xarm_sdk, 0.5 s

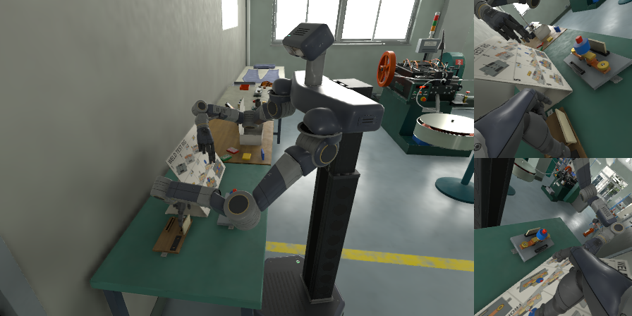R 417 -258 193, 0 0 -100, -17 98 0, 96, tips 15 -12 123, 24 106 124, 6 106 125, -10 40 66, -21 39 60. L 532 44 85, 0 0 -100, 27 96 0, 62, tips 15 6 124, 15 -99 125, 6 -43 74, -10 -40 66, -21 -39 59. Base. Camera 404 918 805, -9 -88 -47, -99 11 -2
right.set_servo_cartesian([417.5, -258.0, 193.4, 179.8, 0.1, -170.1])
right.set_gripper_position(850)
right.move_thumb(15.0, -11.9, 122.7)
right.move_index(24.1, 105.6, 124.3)
right.move_middle(6.4, 106.0, 125.5)
right.move_ring(-9.7, 40.2, 66.4)
right.move_little(-20.8, 39.4, 59.5)
left.set_servo_cartesian([532.2, 44.3, 85.0, -179.8, -0.1, 164.0])
left.set_gripper_position(552)
left.move_thumb(15.0, 6.1, 124.2)
left.move_index(14.7, -99.2, 125.3)
left.move_middle(6.1, -43.3, 73.9)
left.move_ring(-9.9, -40.3, 66.0)
left.move_little(-21.3, -38.5, 59.0)
base.move(0.0, 0.0, 0.0)

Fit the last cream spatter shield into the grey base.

right.set_servo_cartesian([417.8, -258.3, 193.2, 179.7, 0.1, -170.0])
right.move_thumb(15.0, -11.7, 123.0)
right.move_index(24.0, 105.7, 124.8)
right.move_middle(6.3, 106.1, 125.4)
right.move_ring(-9.8, 40.2, 66.5)
right.move_little(-20.5, 39.4, 59.5)
left.set_servo_cartesian([531.3, 44.4, 74.1, -179.9, 0.0, 164.1])
left.set_gripper_position(549)
left.move_thumb(15.0, 6.0, 124.3)
left.move_index(14.9, -98.5, 125.3)
left.move_middle(6.1, -43.4, 73.6)
left.move_ring(-10.0, -40.3, 65.5)
left.move_little(-20.7, -38.7, 58.5)
base.move(0.1, -0.1, 0.0)
